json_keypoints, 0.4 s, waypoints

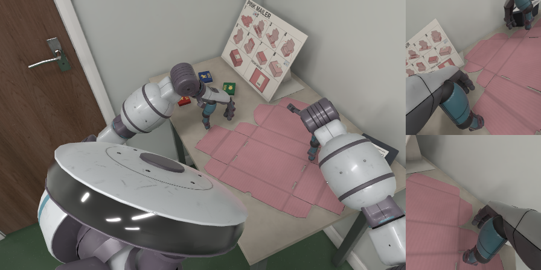R 793 127 50, -6 0 -100, 100 -4 -6, 75, tips 21 10 154, 30 105 155, 6 106 155. L 602 464 54, -4 1 -100, -100 4 4, 75, tips 22 -10 153, 30 -106 155, 6 -106 154. Base. Camera 123 -230 864, 35 60 -72, 82 -57 -7
{"right": {"points": [800.5, 126.2, 169.5, 745.7, 128.8, 52.6, 840.8, 124.7, 46.8], "thumb": [21.1, 10.0, 153.7], "index": [29.8, 105.4, 155.0], "middle": [5.9, 105.9, 154.5]}, "left": {"points": [607.2, 463.6, 173.5, 554.3, 466.3, 55.7, 649.5, 462.5, 51.5], "thumb": [21.5, -10.3, 153.2], "index": [29.7, -105.9, 154.9], "middle": [5.7, -106.2, 154.5]}, "base": [0.0, 0.0, 0.000]}

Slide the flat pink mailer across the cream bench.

{"right": {"points": [801.3, 127.6, 159.1, 746.6, 130.4, 42.1, 841.9, 126.3, 36.5], "thumb": [21.0, 9.6, 153.7], "index": [29.7, 105.6, 155.0], "middle": [5.8, 106.0, 154.5]}, "left": {"points": [606.7, 463.4, 162.4, 553.7, 466.2, 44.7, 649.0, 462.4, 40.4], "thumb": [21.7, -9.8, 153.2], "index": [29.7, -105.4, 154.9], "middle": [4.9, -106.1, 154.5]}}
